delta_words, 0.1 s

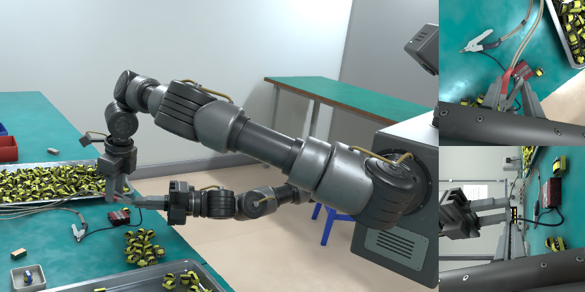R -152 531 1087, -99 0 -13, -3 97 22, 2. L -218 516 1096, -8 99 13, 35 -10 93, 33. Camera 614, 3 32 95, 100 -10 0

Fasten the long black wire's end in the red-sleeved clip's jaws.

R right 0 close 1 L right 0 tipaway 0 open 15
